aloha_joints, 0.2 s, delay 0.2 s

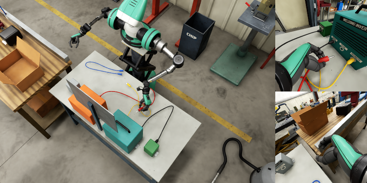R joints -38 49 43 137 32 -51 102, 443 -405 194, 71 41 -57, 50 -87 0, 32, tips 15 23 125, 24 70 125, 6 71 125, -10 40 66, -21 39 60. L joints 3 87 -14 113 30 -60 135, 511 479 106, 59 -15 -80, -22 -98 3, 15, tips 16 -32 124, 25 -61 125, 7 -62 125, -10 -43 56, -22 -42 51. Torso joints 290. Base. Camera 1181 1015 1936, -37 -32 -87, -64 77 -1
[0.048, 1.517, -0.251, 1.967, 0.525, -1.047, 2.358, 0.15, 0.016, -0.032, 0.124, 0.025, -0.061, 0.125, 0.007, -0.062, 0.125, -0.010, -0.043, 0.056, -0.022, -0.042, 0.051, -0.661, 0.856, 0.747, 2.390, 0.562, -0.886, 1.785, 0.34, 0.015, 0.023, 0.125, 0.024, 0.070, 0.125, 0.006, 0.071, 0.125, -0.010, 0.040, 0.066, -0.021, 0.039, 0.060, 0.290, 0.000, 0.000, 0.000]

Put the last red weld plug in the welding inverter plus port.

[0.040, 1.534, -0.247, 1.928, 0.536, -1.036, 2.372, 0.01, 0.017, -0.058, 0.114, 0.021, -0.046, 0.120, 0.006, -0.051, 0.120, -0.011, -0.042, 0.056, -0.021, -0.041, 0.052, -0.661, 0.856, 0.748, 2.390, 0.562, -0.886, 1.784, 0.33, 0.015, 0.023, 0.125, 0.023, 0.070, 0.125, 0.006, 0.071, 0.126, -0.010, 0.040, 0.066, -0.021, 0.039, 0.059, 0.289, 0.000, 0.000, 0.000]
